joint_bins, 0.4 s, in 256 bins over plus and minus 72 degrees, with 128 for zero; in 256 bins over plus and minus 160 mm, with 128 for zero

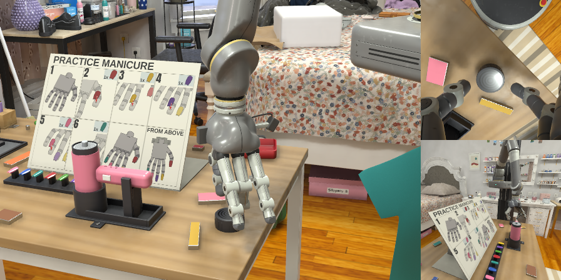R joints -64 48 8 120 -30 15 -77, 199 414 66, 0 0 -100, -98 20 0, 69, tips 0 -47 176, 30 115 165, 0 45 178, -30 113 166. Torso joints 884. Base. Camera -633 968 558, 80 -49 -35, -53 -85 -2

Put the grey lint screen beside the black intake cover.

128 126 129 129 128 129 127 117 128 128 128 128 132 125 128 128 128 128 133 124 127 128 128 128
